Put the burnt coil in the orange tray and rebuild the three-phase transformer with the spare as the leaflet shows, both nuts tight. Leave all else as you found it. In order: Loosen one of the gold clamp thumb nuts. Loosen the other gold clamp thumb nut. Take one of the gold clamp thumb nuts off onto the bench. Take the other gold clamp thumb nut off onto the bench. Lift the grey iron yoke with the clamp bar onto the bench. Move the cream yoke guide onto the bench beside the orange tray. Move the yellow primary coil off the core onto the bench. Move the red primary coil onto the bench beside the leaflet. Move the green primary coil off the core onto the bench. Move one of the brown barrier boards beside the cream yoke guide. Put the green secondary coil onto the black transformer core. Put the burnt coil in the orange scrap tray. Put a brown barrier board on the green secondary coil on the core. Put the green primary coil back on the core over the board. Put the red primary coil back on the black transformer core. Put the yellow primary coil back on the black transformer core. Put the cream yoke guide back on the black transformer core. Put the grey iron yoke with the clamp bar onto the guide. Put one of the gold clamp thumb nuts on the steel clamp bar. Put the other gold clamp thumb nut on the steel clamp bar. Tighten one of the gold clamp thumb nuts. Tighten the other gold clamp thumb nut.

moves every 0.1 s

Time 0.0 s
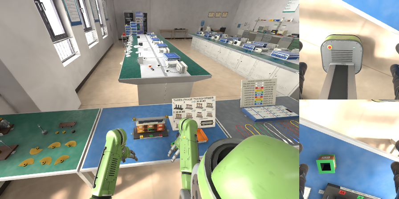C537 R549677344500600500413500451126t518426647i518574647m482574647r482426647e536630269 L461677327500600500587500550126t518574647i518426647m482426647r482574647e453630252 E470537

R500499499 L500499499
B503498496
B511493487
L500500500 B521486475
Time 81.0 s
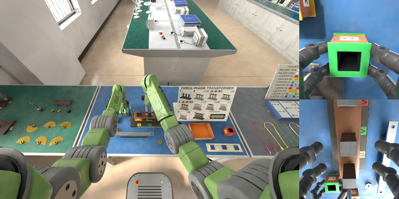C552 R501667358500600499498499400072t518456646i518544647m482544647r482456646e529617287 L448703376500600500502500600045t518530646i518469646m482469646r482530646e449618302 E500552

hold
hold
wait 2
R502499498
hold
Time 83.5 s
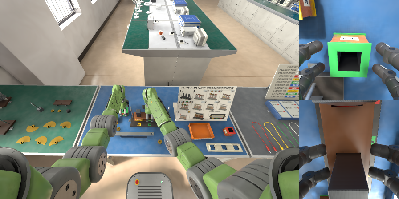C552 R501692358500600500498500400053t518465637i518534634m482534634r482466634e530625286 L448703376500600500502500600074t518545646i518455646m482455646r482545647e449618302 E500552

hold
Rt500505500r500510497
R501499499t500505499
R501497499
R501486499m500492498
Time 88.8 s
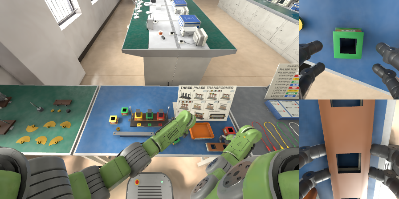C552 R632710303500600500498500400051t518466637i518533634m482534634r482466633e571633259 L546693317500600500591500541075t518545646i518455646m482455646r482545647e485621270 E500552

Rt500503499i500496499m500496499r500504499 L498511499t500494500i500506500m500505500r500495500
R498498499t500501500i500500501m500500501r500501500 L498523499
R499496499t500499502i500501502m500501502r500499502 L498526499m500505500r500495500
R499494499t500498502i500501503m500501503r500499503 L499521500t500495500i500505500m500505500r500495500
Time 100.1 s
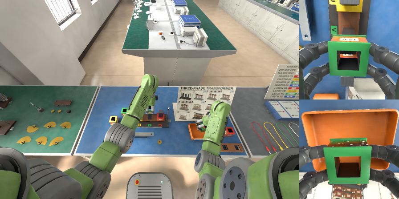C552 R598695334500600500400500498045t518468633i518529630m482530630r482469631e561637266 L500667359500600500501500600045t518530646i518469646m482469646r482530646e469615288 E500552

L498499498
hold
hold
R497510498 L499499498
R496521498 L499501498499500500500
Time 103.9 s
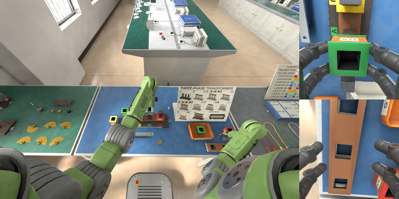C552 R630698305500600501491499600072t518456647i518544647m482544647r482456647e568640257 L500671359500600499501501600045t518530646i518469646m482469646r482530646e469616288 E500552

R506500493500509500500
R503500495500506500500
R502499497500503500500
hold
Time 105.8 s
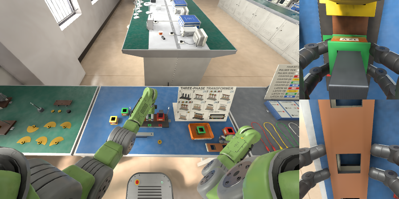C552 R632712303500600500502500600054t518464635i518534633m482535633r482465633e569642258 L500693358500600499501501600046t518530646i518469646m482468646r482530647e469623288 E500552

Rt500502504i500494500m500493500r500507500 L499502499t500501500i500499500m500499500r500501500
Rt500504503i500490498m500489498r500510497 Lt500501500i500499500m500499500r500501500
Rm500491498 Lt500502500i500498500m500498500r500502500
Rt500505499 L499498499t500506500i500495500m500495500r500507500
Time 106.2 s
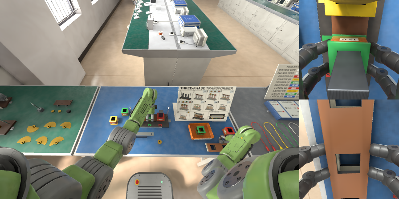C552 R632712303500600500502500600052t518465639i518533633m482533634r482465634e569642258 L500694359500600499501501600050t518533646i518466646m482466647r482532647e469623289 E500552

L498487499t500512500i500488500m500489500r500513500
L498473499t500511500r500512500
Ri500493499 L499459498m500493500
L498452501
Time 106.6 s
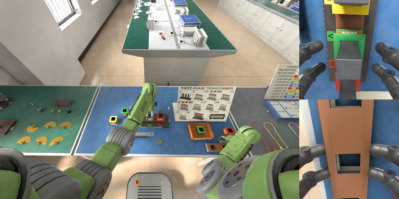C552 R632712303500600500502500600051t518465639i518533634m482533634r482466634e569642258 L500680359500600500501500600073t518545646i518455646m482456647r482545647e468621288 E500552

L494456515i500499500
L488466529
L482481540
L476494544
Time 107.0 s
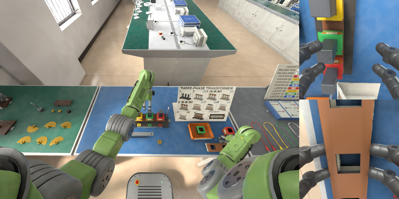C552 R632712303500600500502500600051t518465639i518533634m482533634r482466634e569642258 L494669373500600499501501600074t518545646i518455646m482455647r482545647e469611298 E500552

L468499542
L462500536
L456506524
L452513513502500500500
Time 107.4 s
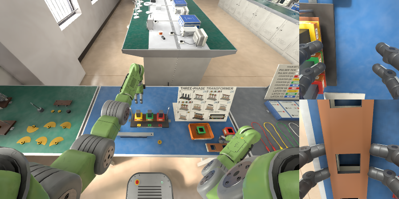C552 R632712303500600500502500600051t518465639i518533634m482533634r482466634e569642257 L478671386500600498501502600074t518545646i518455646m482455647r482545647e463603311 E500552

L452521501
L454525493
L456528485501500500500
Rt500505499m500493499r500509499 L460527482
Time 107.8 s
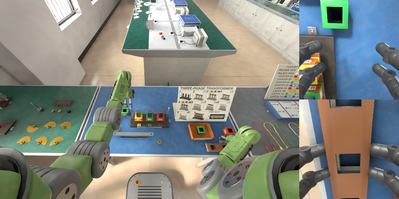C552 R632712303500600500502500600051t518465639i518533634m482533634r482466634e570642257 L458682383500600499501501600074t518545646i518455646m482455647r482545647e454610308 E500552

L467524481
L475519484
L483513488
L489508492
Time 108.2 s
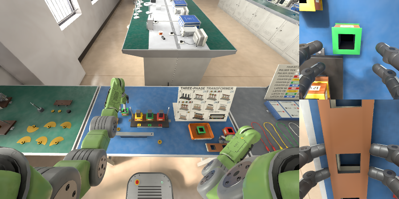C552 R632712303500600500502500600051t518465639i518533634m482533634r482466635e570642258 L449690378501600500501500600074t518545646i518455646m482455647r482545647e449617301 E500552

L494505495
L496503496
hold
hold
hold
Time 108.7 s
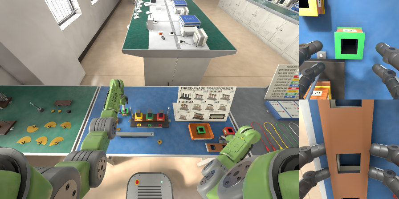C552 R632712303500600500502500600051t518465639i518533634m482533634r482466635e570642258 L447691377500600500501500600074t518545646i518455646m482455647r482545647e448618300 E500552

R499486499500499500500 L499512499t500494500i500505500m500505500r500495500
R497471500500498500500 L499524499
R492458503500495500500 L499526499i500505500m500505500
R485451505500491500500 L499521499501500500500t500495500i500505500m500505500r500495500
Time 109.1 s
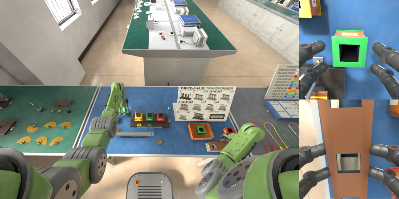C552 R631701303501600500498500600051t518465639i518533634m482533634r482466635e568641257 L447699377500600499501501600065t518540646i518459646m482459647r482541647e448619302 E500552

R481448506500488500500 L499515498t500495500i500505500m500505500r500495500
R478449507500486501500 L499508498t500495500i500505500m500505500r500495500
R475450509499484501500 L499503499t500496500i500505500m500505500r500495500
R473453510499482501500 Lt500496500i500505500m500505500r500495500
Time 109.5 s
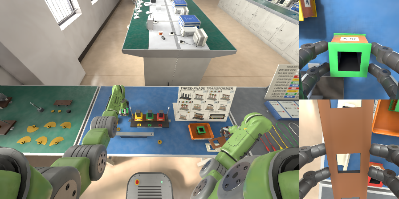C552 R622679307501600500477500597051t518465639i518533634m482533634r482466635e565637257 L447704377500600500501500600054t518534646i518464646m482465647r482536647e448620302 E500552

R472458511499481501500 Lt500496500i500505500m500505500r500495500
R472463512499481501500 Lt500496500i500505500m500505500r500495500
R471469511500481501500 Lt500501500i500501500m500501500r500495500
R471475511500481501500 Lt500497499i500505499m500505499r500495499
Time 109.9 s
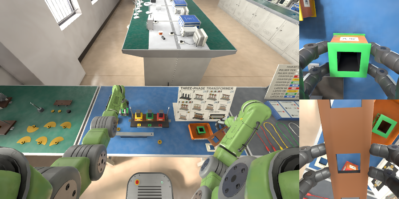C552 R610663312501600500451500587051t518465639i518533634m482533634r482466635e562628258 L447704377500600500501500600049t518532647i518467647m482467647r482532647e448620302 E500552

R471480511499481501500 Lt500489497i500517496m500517496r500484496
R471485510499481501500 Lt500480495i500528492m500528491r500473491
R471491510500481501500e489474494 Lt500478494i500530490m500531489r500469489e500500501
R472495510500481501500
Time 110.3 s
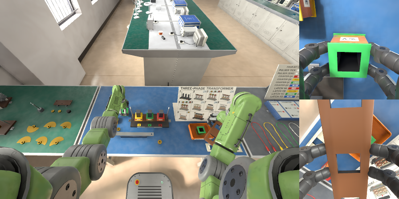C552 R598658317501600499428501570051t518465639i518533634m482533634r482466635e557620256 L447705377500600500501500600045t518530646i518469646m482469646r482530646e448621302 E500552

R472497511501482500500 Li500530490
R472499510501482500500 L500499498
R472500510500481501500
R472499510500481501500
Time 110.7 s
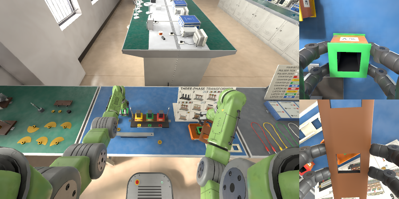C552 R586658322501600499412501547051t518465639i518533634m482533634r482466635e555618256 L448705377500600500501500600045t518530646i518469646m482469646r482530646e449621302 E500552

R472499510500481500500
R472499510500481500500
R472499510500482501500
R472499510501482501500
